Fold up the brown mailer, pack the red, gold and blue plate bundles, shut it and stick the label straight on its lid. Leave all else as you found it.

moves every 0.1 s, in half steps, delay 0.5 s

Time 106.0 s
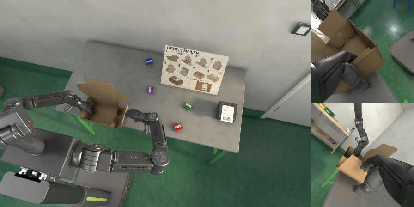C565 R456838378459589518418455536050t513508604i518570605m504570605r489571602l477572592e500776299 L376861400486599502403486522048t513491604i517429604m504432605r490434602l477433591e296789379

R416508527502492504500
R416506527500490500500
R423504525496488489500
R436504518492488475500i500502501
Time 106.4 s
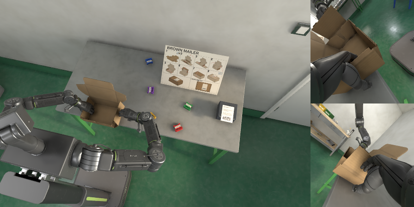C565 R442843383455587518419451533049t513508604i518570605m504570605r489571602l477572592e495786304 L376861400486599502403486522048t513491604i517429604m504432605r490434602l477433591e296789379

R454508512490490466500
R471510507487492459500m500502501
R481516505487494459500
R486526504489496460500i500499499 L496514499
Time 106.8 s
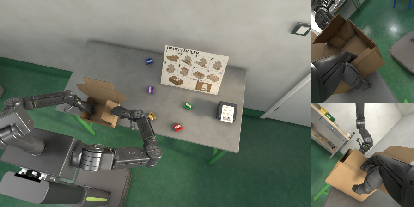C565 R430844387452586517419449529049t513508604i518569605m504570605r489571602l477572592e492789309 L376861400486599502403486522048t513491604i517429604m504432605r490434602l477433591e296789379

R489534504491498464500e493484546 L496512499
R492542504491498467500 L496510499
R493544502491498470500t500500501m499501501 L496508499
R493544502491498470500t500501501
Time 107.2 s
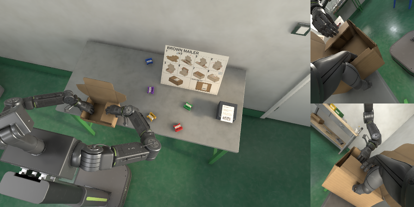C565 R423845388471595508408469526050t513508604i518571606m504570605r489571602l477572592e491787320 L376861400486599502403486522048t513491604i517429604m504432605r490434602l477433591e296789379

R494536501493498474500i500500501 L496506499
Rm500499500
Rt500507499i500495500m501498499r500495500l500496500
R498504499t500508499i500494499r500494500l500495500 Lr500500501
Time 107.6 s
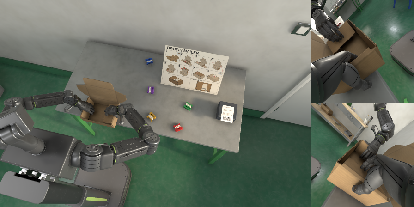C565 R423851388487599504404486526051t513507604i518570605m504572605r489571602l477572592e490785325 L376861400486599502404486522048t513491604i517429604m504431605r490434602l477433591e296789379

hold
Rt501510500i500494500m500497500r500496500l500497500
Rt501512499i500494500m500496500l500497500 Lr500501499
Rt501513499i500494500r500499500
